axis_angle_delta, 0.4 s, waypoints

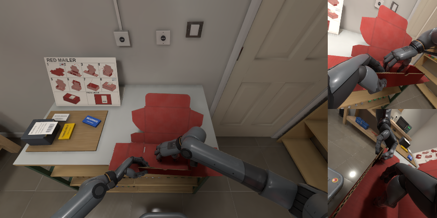R 396 -17 819, 0 0 -100, 8 100 0, 55, tips 16 10 124, 27 82 125, 6 82 124, -16 82 121. L 334 82 850, -4 -85 -53, -100 4 1, 6, tips 16 -38 120, 25 -59 123, 6 -62 123, -14 -62 121. Base. Head 0 50. Camera 125 2 1517, 65 0 -76, 0 -100 0

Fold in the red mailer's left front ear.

right position: -0.2 -0.4 -1.0; rotation: 0.04 0.98 0.21 0.6; gripper: 4.0; thumb: 0.1 0.6 -0.1; index: 0.0 -0.4 0.0; middle: 0.0 -0.2 0.0; ring: 0.0 0.0 0.0
left position: -0.5 -0.7 0.0; rotation: -0.16 0.03 -0.99 0.2; gripper: 0.0; thumb: 0.2 -1.0 -0.3; index: -0.1 0.8 -0.2; middle: 0.0 0.3 0.0; ring: 0.0 0.4 0.0
base: 0.0 0.0 0.0
head: -0.1 -0.1
